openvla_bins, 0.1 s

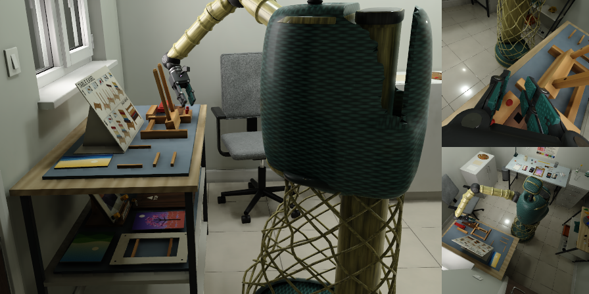R -151 -213 2048, 37 86 -35, -87 18 -47, 31. Base. Camera 1347, -2 -95 -33

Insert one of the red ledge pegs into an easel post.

128 134 130 128 128 128 72 128 128 128
